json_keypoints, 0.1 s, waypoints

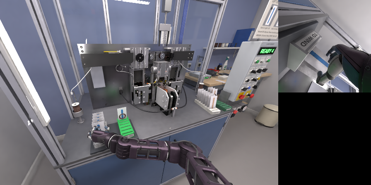R 576 35 97, 100 2 -8, -2 100 1, 36, tips 13 6 94, 12 73 95, 5 37 62, -8 34 55, -18 33 50. Base. Head -20 26. Camera 137 -33 497, 85 -31 -43, -34 -94 0
{"arm": {"points": [456.1, 32.6, 105.7, 576.2, 6.8, 96.3, 575.3, 62.6, 96.7], "thumb": [12.8, 6.2, 94.0], "index": [12.4, 72.6, 94.6], "middle": [5.2, 36.7, 61.9], "ring": [-8.1, 33.5, 54.9], "little": [-18.0, 33.2, 49.6]}, "base": [0.0, 0.0, 0.000], "head": [-0.350, 0.449]}

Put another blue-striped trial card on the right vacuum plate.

{"arm": {"points": [452.6, 32.6, 103.5, 572.8, 16.1, 97.9, 572.1, 53.6, 98.1], "thumb": [12.7, 11.5, 94.0], "index": [13.5, 66.5, 94.1], "middle": [5.2, 36.8, 56.7], "ring": [-8.0, 33.5, 50.8], "little": [-17.9, 33.2, 47.8]}, "base": [0.0, 0.5, 0.000], "head": [-0.344, 0.452]}
